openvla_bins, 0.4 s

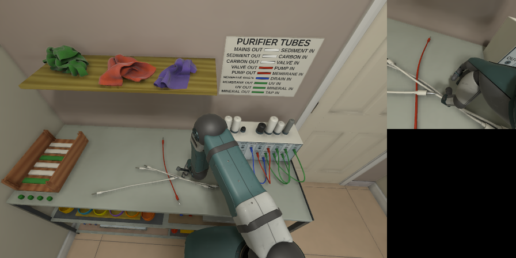R -56 251 1024, -45 63 64, 21 -62 76, 12, tips 18 27 107, 17 66 108, 6 43 74. Base. Head 2 48. Camera 1794, 0 -67 -74

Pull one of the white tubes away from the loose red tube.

56 152 135 149 97 78 34 128 128 128 128 128 128 128 128 128 128 128 128 128 128
